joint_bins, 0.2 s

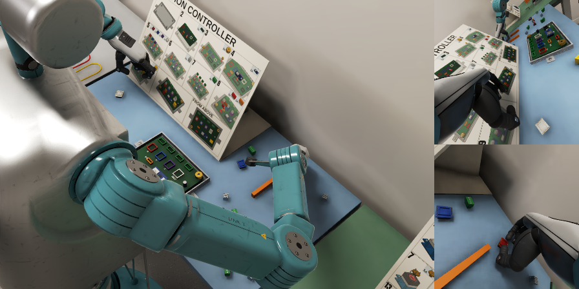R joints 50 40 -71 88 34 -43 37, 535 -186 808, 2 1 -100, 94 35 3, 7, tips 17 30 106, 18 62 107, 6 43 74. L joints 50 74 -71 107 96 -37 -41, 408 295 881, 2 -2 -100, -50 86 -3, 23, tips 17 -20 106, 17 -73 108, 6 -44 74. Torso joints 350. Base. Camera -134 -653 1917, 42 47 -78, 76 -65 1

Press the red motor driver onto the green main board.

128 128 128 127 127 129 128 13 128 129 128 128 128 128 127 128 129 128 128 128 128 128 128 128 62 128 128 128 128 128 128 128 128 128 128 128 128 128
